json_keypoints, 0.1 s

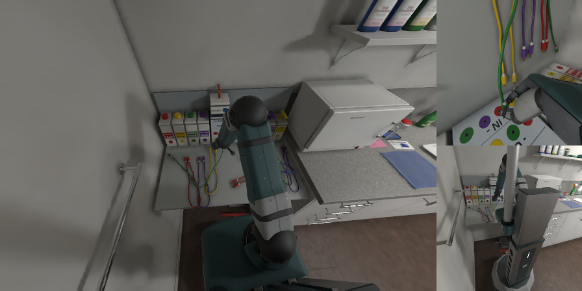R 653 27 933, 68 -52 -51, 18 80 -56, 2, tips 14 36 124, 16 60 126, 7 46 62. Base. Head -10 49. Camera 17 160 1661, 64 -11 -76, -17 -99 0
{"arm": {"points": [570.7, 89.1, 994.6, 650.6, 18.1, 939.0, 654.7, 35.6, 926.7], "thumb": [13.8, 36.2, 123.7], "index": [15.9, 60.3, 125.9], "middle": [6.8, 45.6, 62.0]}, "base": [0.0, 0.0, 0.000], "head": [-0.169, 0.861]}

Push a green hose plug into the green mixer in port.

{"arm": {"points": [577.2, 38.0, 982.9, 655.9, -36.2, 930.1, 659.0, -21.1, 917.4], "thumb": [17.3, 56.6, 115.2], "index": [20.0, 36.4, 115.4], "middle": [6.7, 45.7, 62.0]}, "head": [-0.171, 0.861]}
